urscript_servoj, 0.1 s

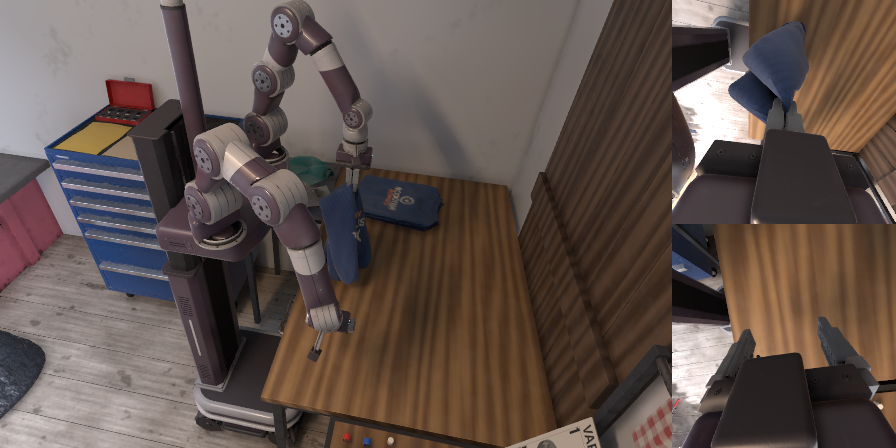R joints 29 24 67 70 42 44 -156, 361 -237 949, 0 53 -85, 100 0 0, 90. L joints -17 14 -1 131 0 37 107, 344 102 1160, 0 0 -100, 100 0 0, 7. Torso joints 855. Base. Camera 476 -926 1865, -13 76 -64, 98 19 3
servoj([0.5039, 0.4213, 1.1753, 1.2163, 0.7310, 0.7687, -2.7245]) # right
rq_move(10) # right
servoj([-0.2938, 0.2422, -0.0232, 2.2785, 0.0031, 0.6463, 1.8637]) # left
rq_move(236) # left
set_torso([0.855])
set_base([0.000, 0.000, 0.0000])

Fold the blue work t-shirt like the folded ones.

servoj([-0.2726, 0.3339, 0.0004, 2.2148, 0.0021, 0.5937, 1.8431]) # left
rq_move(240) # left
set_base([0.000, 0.000, -0.0001])
